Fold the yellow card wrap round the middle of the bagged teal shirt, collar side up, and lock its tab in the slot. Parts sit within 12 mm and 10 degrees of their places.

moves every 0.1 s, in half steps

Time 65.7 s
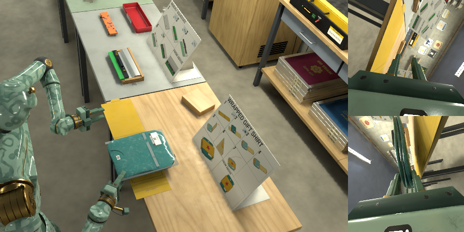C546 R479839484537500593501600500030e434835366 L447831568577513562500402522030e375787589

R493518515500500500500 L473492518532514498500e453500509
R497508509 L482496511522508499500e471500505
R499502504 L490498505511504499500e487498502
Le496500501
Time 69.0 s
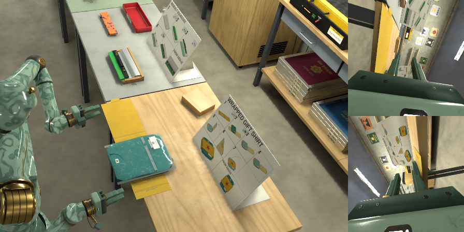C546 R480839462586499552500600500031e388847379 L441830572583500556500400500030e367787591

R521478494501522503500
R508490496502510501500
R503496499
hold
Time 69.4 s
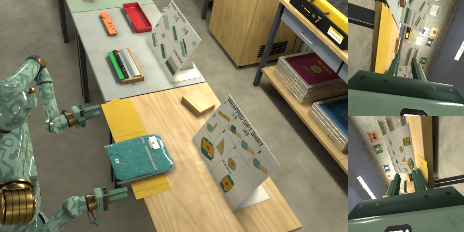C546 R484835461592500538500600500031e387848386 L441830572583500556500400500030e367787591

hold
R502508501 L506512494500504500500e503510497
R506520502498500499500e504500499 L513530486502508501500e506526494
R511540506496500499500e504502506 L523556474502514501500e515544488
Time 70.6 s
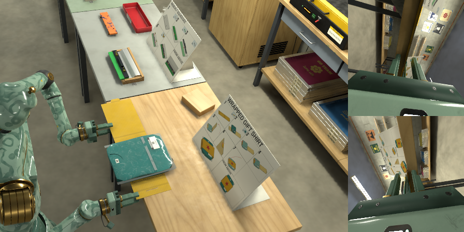C546 R496851466592500538501600497022e395851394 L458852564592500538501400498025e376802584

L502498501
hold
R500498500498500499500 L500498500
R500496500492500497500 L500494500506500502500
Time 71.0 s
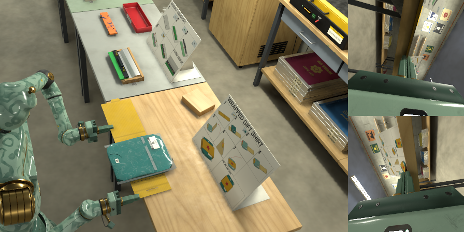C546 R496851466593500538501600497000e395851394 L458852565592500538501400498000e376802584

R500490500485500493500 L501488498513500504500
R497482501467500485500 L499478497522500510500
R496476505448500478500 L499470496532500513500
R496472507439500475500 L503464492537500515500
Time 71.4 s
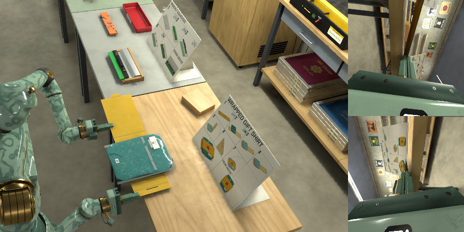C546 R496848467593500538511595472000e398850391 L458848564592500538507402482000e376799586

R497474509437500474500 L504464489539500515500e500484506
R496476511437500473500 L504464487541500516500e501486504
R496480513437500473500 L507464485543502517500
R494484513437500473500 L508466482541502516500
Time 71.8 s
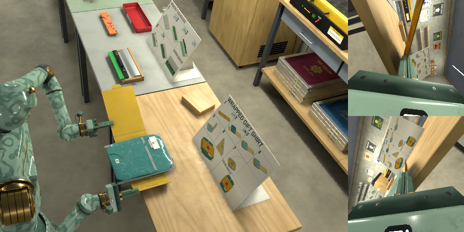C546 R495844469593500538527569433000e405850388 L460840562592500539520414453000e377795587

R494486513437500474500 L507468479539502515500e506494500
R494488517437500474500 L508468477541502516500
R494490517437500474500 L508472477541502516500
R494492517437500474500 L511474474539502515500
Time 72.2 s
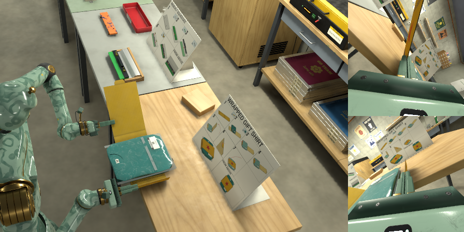C546 R494841472593500538537524410000e412849387 L461834557592500539530435430000e379793587

R492494516437500474500 L511476472541502516500
R492498516437500474500 L510478470541502516500
R494500517437500474500 L513482468542502514500e535490489
R495504515436500476500 L513484468542502514500e539490486
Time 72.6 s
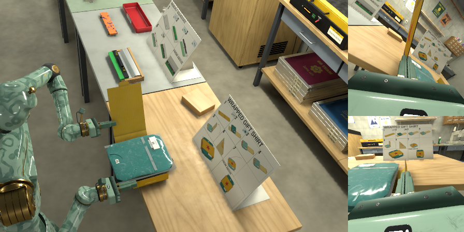C546 R492840476593499538536474411000e419848387 L464830551592500539536463414000e386792585

R496506513436500476500 L513486467541502516500e539492486
R496508513436500476500 L514488465541502516500e539498484
R496510511436500476500 L513492467539502515500e538500481
R496512511437502474500 L514496465541502516500e539498477
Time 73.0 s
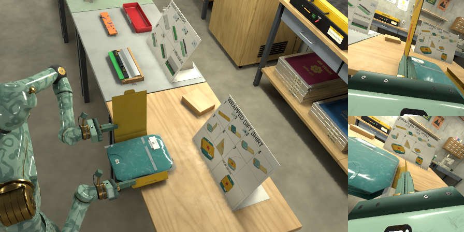C546 R491842478592499538527429434000e425847387 L467827544592500539539495408000e394791581

R497512509437502474500 L514500465541502516500e540500475
R499512508436502476500 L513502467537502515500e537502477
R500514506440502478500 L512506470535502514500e533502477
R501510504459500484500 L508506475526504511500
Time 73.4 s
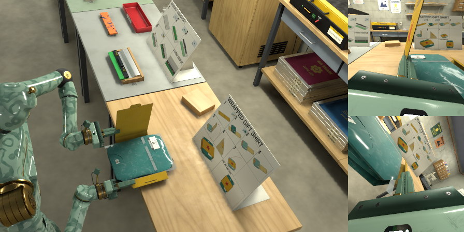C546 R491845480592499538512406469000e430845387 L469827538592500539538523411000e402791576

R501506503477500492500 L505504485517504506500
R499500502496500501500 L503504491509502503500
R500496500513500506500 L502506494507502504500
R503494497533500513500 L503508492516502508500
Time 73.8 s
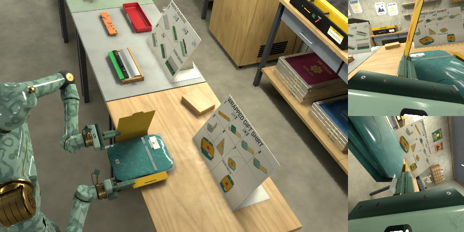C546 R491846480592500538507402481000e431845387 L470827535592499539537537415000e404791574

R504490495552500522500 L503512491526502511500
R503490492559500526500 L503516491532502513500
R503490491561500527500 L501518490533504515500
R506492489563502526500e480506497 L501518490533504515500
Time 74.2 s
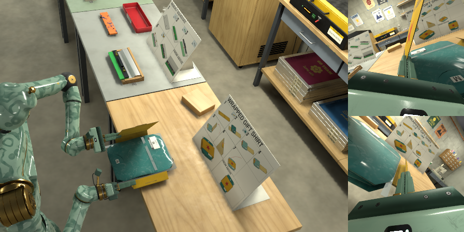C546 R491843478592500539524422442000e426846387 L471830533592500539532560426000e408791571

R506492487563502526500e480506497 L501520490533502513500e510508489
R506494487563500527500 L501522490533502513500e508514490
R507494485561500527500 L501522492533504513500e503514492
R507498485561502527500 L501522492533504513500e504510493
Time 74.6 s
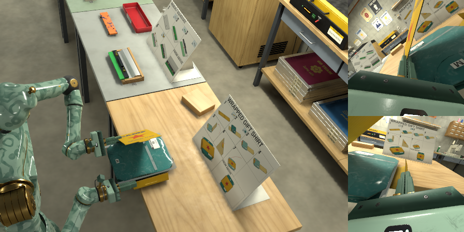C546 R492842476592500539536463414000e421847385 L472834532592499540524580445001e409794568

R507498485556502523500 L500522494530504512500e504508493
R504500489539502517500 L497516495518504508500e499508497
R503500492522502510521 L497506497507504504500e495504503
hold
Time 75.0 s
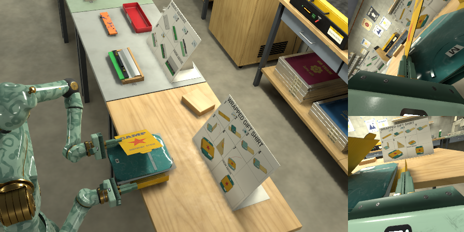C546 R493842473592500538538494408000e417848385 L473837531592499540519588457000e409797567

R501498498502500501500
hold
L500500500
R499500502e514496496
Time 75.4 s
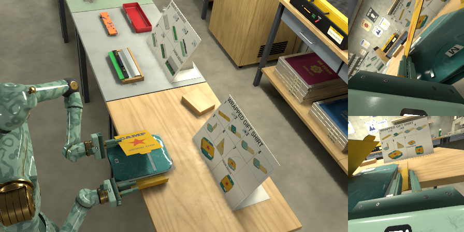C546 R493842473592500538538496408021e417848385 L472837531592500538518589457000e409796568

Re530492491
R498498499e531490489
R491498495e512494489
R480498491e493498489
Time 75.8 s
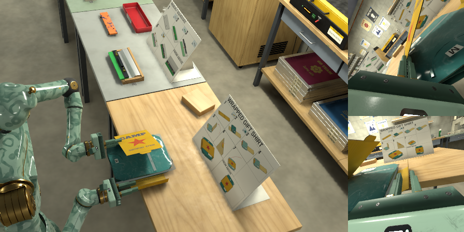C546 R493842473592500538538496408021e422847383 L472837531592500538518589457000e409796568

R465498486502500501500
R456490485508500503500
R460476495521500507500
R470458507533500513500
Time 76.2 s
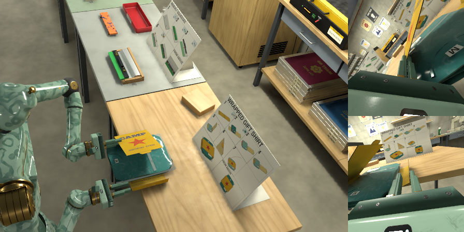C546 R485840471592500538538504408021e416847380 L472837531592499538518589457000e409796568

R480444516544500519500
R486436523550500521500
R489430526554500520500
R489432526554500520500
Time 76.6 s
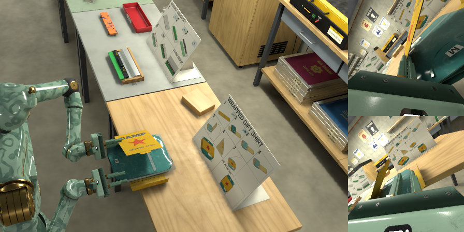C546 R481827475592500538535541416021e410850389 L472837531592499538518589457000e409796568

R489432528554500522500
R487432527554500522500
R487432525554500522500
R492434529550500521500
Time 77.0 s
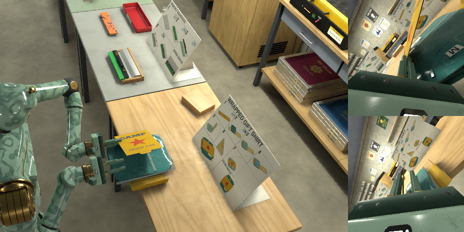C546 R479812481592500538525576440021e404851405 L472837531592499538518589457000e409796568

R508442545537500515500e512492582
R518456554525500508500e542488569
R519474542511500504500e539488547
R513488525
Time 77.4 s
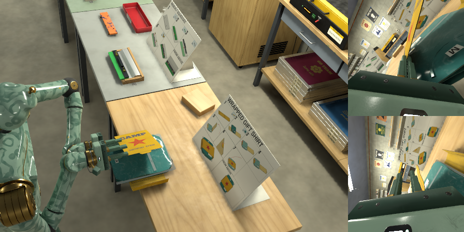C546 R482803491593500538518588457021e409849420 L472837531592499538518589457000e409796568

R505494510
hold
hold
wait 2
R499502497
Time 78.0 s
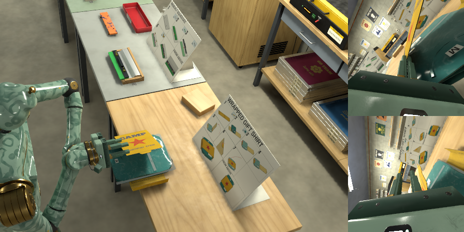C546 R482802492593500538518588456021e410849421 L472837531592499538518589457000e409796568

hold
hold
R511504504
R528508511
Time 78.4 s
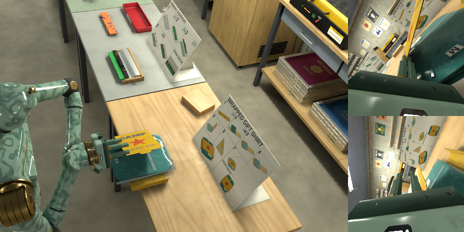C546 R483803492593500538518588456021e410849421 L472837531592499538518589457000e409796568

R549516523498500499500
R566522529
R559522524498500499500
R540520513
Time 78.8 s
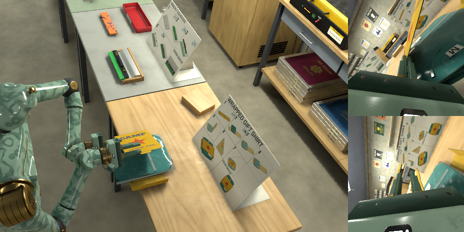C546 R495807497593500538518588455021e418847423 L472837531592500538518589457000e409796568

R520520503
R510522495
R504524495
R501526496
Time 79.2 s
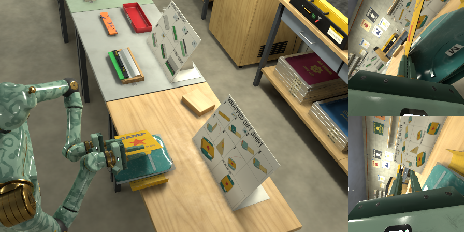C546 R499812497593500538518588455021e419847421 L472837531592500538518589458000e409796568

R498526506
R494524513
R492518516
R489516521
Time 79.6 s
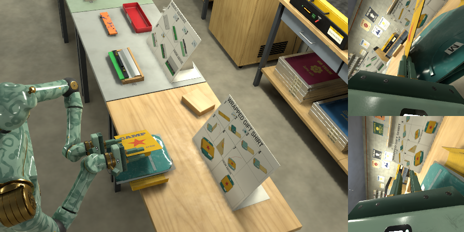C546 R498816499593499537519587455021e418848420 L472838531592500539517589458001e409796568

R489514521
R494506511500500500479
hold
hold
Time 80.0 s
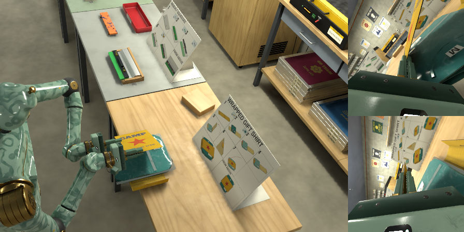C546 R497818502593500537518587455003e417848422 L472837531592499538518588457000e409796568

hold
R500498500502500501518
hold
hold
